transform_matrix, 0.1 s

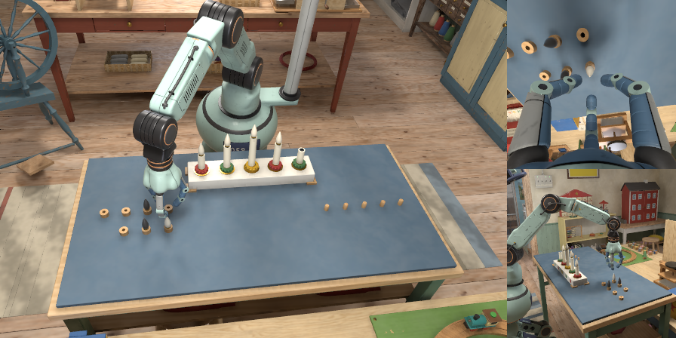R 486 -272 115, 0 0 -100, 67 74 0, 34, tips 0 -25 147, 21 12 147, -22 13 147. Base. Camera 1191 -202 913, -71 16 -69, 16 99 6
matrix: -0.743 0.669 -0.001 0.486 0.669 0.743 0.005 -0.272 0.004 0.003 -1.000 0.115; gripper: 0.034; thumb: 0.000 -0.025 0.147; index: 0.021 0.012 0.147; middle: -0.022 0.013 0.147
base: 0.000 0.000 0.000

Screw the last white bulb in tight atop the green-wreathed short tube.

matrix: -0.809 0.587 0.007 0.487 0.587 0.809 0.003 -0.276 -0.004 0.007 -1.000 0.099; index: 0.021 0.013 0.147
